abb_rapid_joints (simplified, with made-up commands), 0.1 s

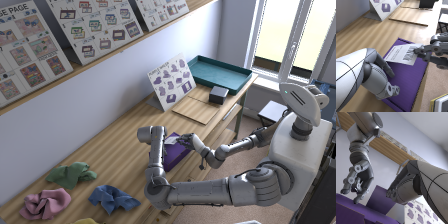R joints 21 26 -56 119 109 66 -95, 607 -39 124, 95 6 -31, 31 -6 95, 0, tips 18 46 133, 18 56 135, 7 48 68, -11 47 60. L joints 60 37 -56 89 85 -67 20, 646 43 84, -46 -13 -88, -67 70 25, 15, tips 15 -28 135, 16 -71 135, 7 -47 80, -11 -44 71. Torso joints 718. Base. Camera 36 859 1172, 46 -64 -62, -82 -58 -1
T_ROB_R: MoveAbsJ [21.3,26.0,-56.1,119.1,109.0,66.2,-94.5], v10, fine, tool0;
T_ROB_R: g_MoveTo 0.0;
T_ROB_R: Set_thumb [17.9,46.3,133.2];
T_ROB_R: Set_index [18.4,55.9,134.7];
T_ROB_R: Set_middle [7.2,48.5,68.0];
T_ROB_R: Set_ring [-10.8,46.8,60.2];
T_ROB_L: MoveAbsJ [59.9,36.8,-56.2,88.8,84.6,-67.3,20.1], v10, fine, tool0;
T_ROB_L: g_MoveTo 15.0;
T_ROB_L: Set_thumb [14.8,-28.1,134.7];
T_ROB_L: Set_index [16.3,-71.1,135.4];
T_ROB_L: Set_middle [7.1,-47.4,80.3];
T_ROB_L: Set_ring [-11.0,-43.5,71.0];
Set_torso [718.2];
Set_base [0.0,0.0,0.0];

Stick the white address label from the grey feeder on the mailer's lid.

T_ROB_R: MoveAbsJ [20.3,25.7,-57.0,118.3,107.0,66.3,-93.2], v80, fine, tool0;
T_ROB_R: Set_thumb [21.7,80.8,113.4];
T_ROB_R: Set_index [25.6,21.4,113.2];
T_ROB_R: Set_middle [7.2,48.5,68.5];
T_ROB_R: Set_ring [-10.8,46.2,60.6];
T_ROB_L: MoveAbsJ [59.8,36.4,-56.6,88.1,84.4,-67.5,19.9], v50, fine, tool0;
T_ROB_L: g_MoveTo 23.2;
T_ROB_L: Set_thumb [14.8,-28.4,133.9];
T_ROB_L: Set_index [12.4,-88.5,136.7];
T_ROB_L: Set_middle [7.0,-47.0,80.0];
T_ROB_L: Set_ring [-11.1,-43.5,71.0];
